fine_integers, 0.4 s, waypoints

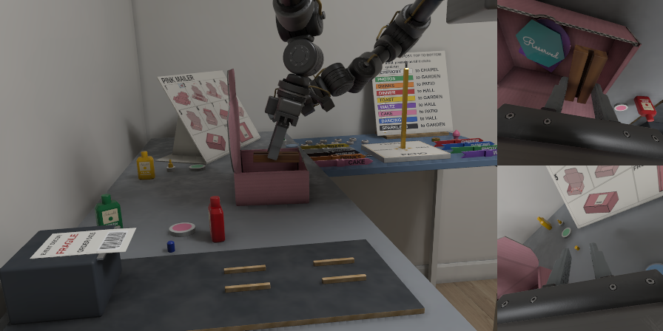R 566 -303 135, 87 17 -47, 0 -94 -34, 32. L 498 27 104, 33 8 -94, -24 97 0, 39. Base. Camera 298 918 305, 27 -93 -25, -96 -27 -5
56571,-30283,13546,-24490,2502,-14134,3153,49768,2684,10404,-3371,27776,576,3918,0,0,0

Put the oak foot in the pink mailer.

56613,-30210,13534,-24500,2493,-14138,3153,50437,2946,3503,-3376,27763,526,3454,4,0,1
